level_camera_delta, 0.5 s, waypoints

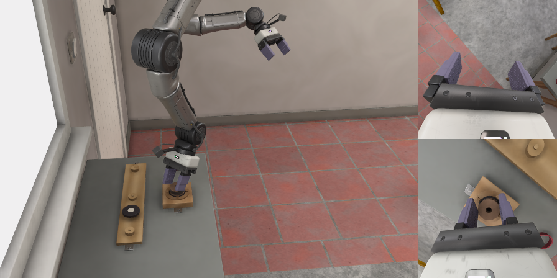R -117 848 1172, -31 88 -37, -76 0 64, 43. L 268 647 1772, 52 64 -56, -69 -6 -72, 94. Base. Camera 911, -1 51 86, 100 1 0

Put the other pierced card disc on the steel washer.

R500508500500500500499 L500500500
